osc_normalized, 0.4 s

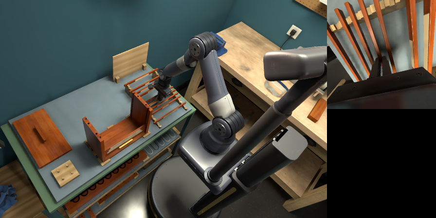R 492 -9 75, 0 0 -100, 100 2 0, 8. Base. Camera -63 687 1146, 36 -49 -79, -65 -74 17

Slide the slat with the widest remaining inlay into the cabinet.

[-0.037, 0.012, 0.333, 0.000, 0.000, 0.000, 1.00, 0.000, 0.000, 0.000]
